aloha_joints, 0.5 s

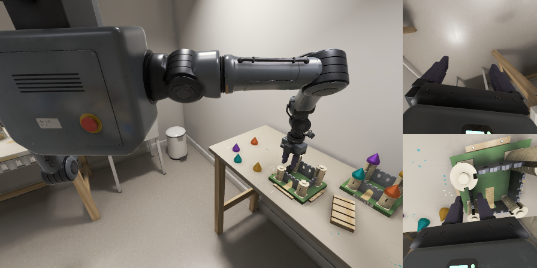R joints 29 93 -68 85 -53 6 -41, 270 -666 941, -1 1 -100, -82 -57 0, 34. L joints 0 -1 17 99 -5 -99 -12, 419 348 875, 0 0 -100, 0 100 0, 94. Torso joints 556. Base. Camera -437 -318 1515, 86 6 -51, 5 -100 -3
[0.004, -0.013, 0.292, 1.725, -0.089, -1.725, -0.204, 1.00, 0.514, 1.629, -1.179, 1.476, -0.919, 0.113, -0.715, 0.37, 0.556, 0.000, 0.000, 0.000]

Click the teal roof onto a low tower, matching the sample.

[0.004, -0.013, 0.292, 1.725, -0.089, -1.725, -0.204, 1.00, 0.574, 1.583, -1.075, 1.684, -1.077, -0.038, -0.519, 0.68, 0.556, 0.000, 0.000, 0.000]
